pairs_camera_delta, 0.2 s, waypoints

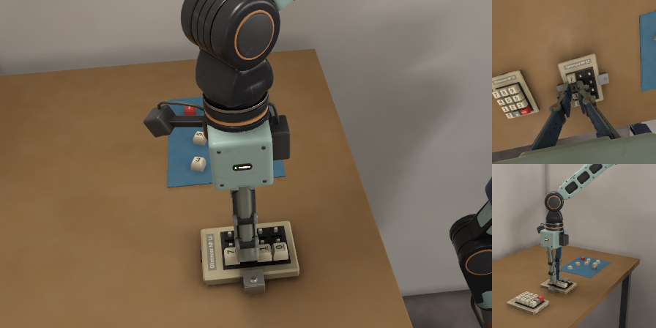R 0 88 724, 5 76 65, -9 -64 76, 15. Base. Camera 590, -4 -76 -65

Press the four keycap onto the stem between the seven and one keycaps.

position x=+1 y=+0 z=+0 grip=+8 | base forward=+0 left=+0 turn_left=+0.0
